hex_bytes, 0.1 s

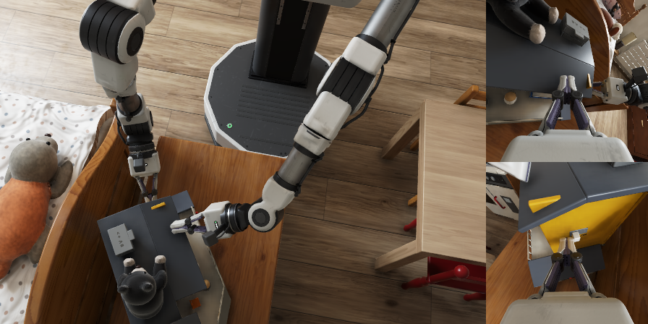R -173 1098 303, 17 50 -85, -98 0 -19, 0. L -97 1020 231, -90 44 -4, -29 -51 81, 0. Camera 1357, 5 93 36, 100 -5 0

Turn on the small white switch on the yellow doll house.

80583580E800800800FE87FB8037FE800800800FE8
